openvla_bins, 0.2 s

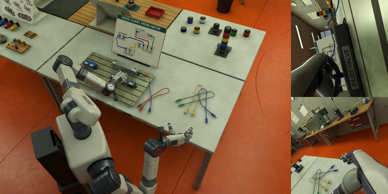R 184 162 1347, 24 -47 85, 96 22 -15, 96, tips 15 -12 123, 21 106 124, 4 106 125, -13 107 122, -28 104 102. L -187 -162 1835, -23 -44 87, -92 38 -6, 0, tips 12 -37 105, 18 -58 108, 6 -46 63, -10 -44 56, -22 -42 51. Base. Camera 1400, -4 -62 -78

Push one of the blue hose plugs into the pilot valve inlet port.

128 128 128 128 128 128 255 128 128 128 128 128 128 128 128 128 128 128 128 128 128 128 128 128 128 128 128 128 0 128 128 128 128 128 128 128 128 128 128 128 128 128 128 128 128 128 128
